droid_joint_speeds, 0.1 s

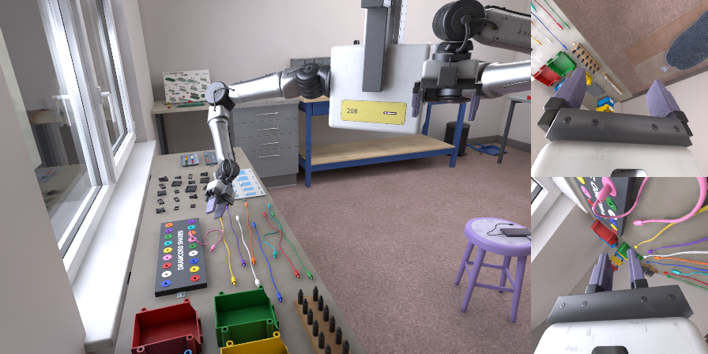R joints 55 79 -107 110 -52 -27 71, 434 -422 101, 83 23 -51, -56 39 -73, 26. L joints 106 51 -81 117 109 -104 69, 429 221 482, 0 0 -100, 0 100 0, 94. Torso joints 355. Base. Camera 1225 250 634, -80 -47 -37, -49 87 -4

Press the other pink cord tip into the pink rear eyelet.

[-0.15, -0.04, 0.03, -0.10, -0.80, -0.21, 0.05, 0.73, 0.00, 0.00, 0.00, 0.00, 0.00, 0.00, 0.00, 0.00, 0.000, 0.000, 0.000, 0.00]
